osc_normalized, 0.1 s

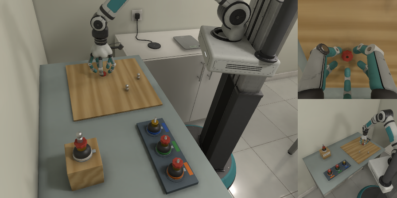R 646 31 44, 0 0 -100, 52 85 -1, 57, tips 0 -36 147, 35 -11 146, 22 30 147, -21 30 147, -35 -11 146. Base. Camera 410 992 668, -2 -77 -64, -100 -5 8

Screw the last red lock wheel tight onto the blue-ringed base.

[-0.001, -0.001, -0.036, 0.000, 0.000, 0.000, 0.39, 0.000, 0.014, 0.000, -0.010, 0.002, 0.000, -0.007, -0.009, 0.000, 0.004, -0.006, 0.000, 0.009, 0.003, 0.000, 0.000, 0.000, 0.000]
